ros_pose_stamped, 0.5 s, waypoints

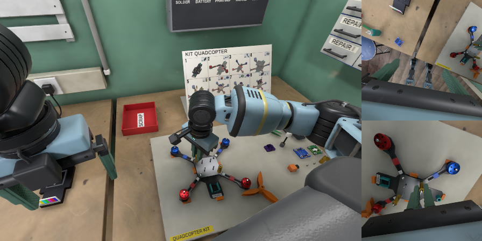R 455 -233 880, 0 0 -100, 95 32 0, 11. L 360 68 1097, 0 0 -100, 0 -100 0, 110. Base. Head -25 43. Camera 163 -35 1370, 66 -31 -68, -42 -91 0
right_pose: {position: {x: 0.4553, y: -0.2325, z: 0.8803}, orientation: {x: -0.585, y: -0.811, z: 0.002, w: 0.001}}
right_gripper: {position: 0.0108}
left_pose: {position: {x: 0.3598, y: 0.0679, z: 1.0969}, orientation: {x: 1.000, y: 0.001, z: 0.001, w: 0.000}}
left_gripper: {position: 0.1100}
base: {forward: 0.0000, left: 0.0000, turn_left: 0.000}
head: {pan: -0.435, tilt: 0.752}

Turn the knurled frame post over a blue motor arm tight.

right_pose: {position: {x: 0.4553, y: -0.2326, z: 0.8804}, orientation: {x: -0.932, y: -0.361, z: 0.001, w: -0.001}}
right_gripper: {position: 0.0000}
left_pose: {position: {x: 0.3595, y: 0.0679, z: 1.0969}, orientation: {x: 1.000, y: 0.001, z: 0.001, w: 0.000}}
base: {forward: 0.0001, left: 0.0000, turn_left: 0.000}
